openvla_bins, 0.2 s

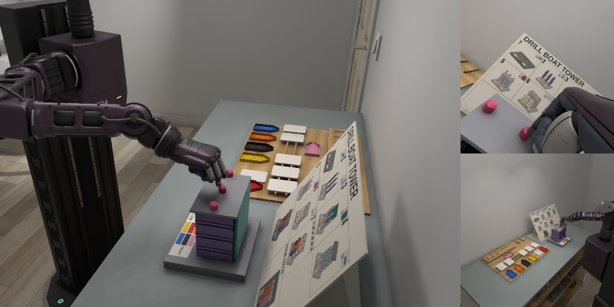R -26 59 806, 35 82 45, 91 -19 -36, 0, tips 18 37 68, 15 40 104, 5 37 62, -9 34 55, -18 33 50. Base. Camera 1419, 1 -88 -47

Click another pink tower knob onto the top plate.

128 134 131 128 128 128 0 128 128 128 128 129 129 128 128 128 128 128 128 128 128 128 128 128 128
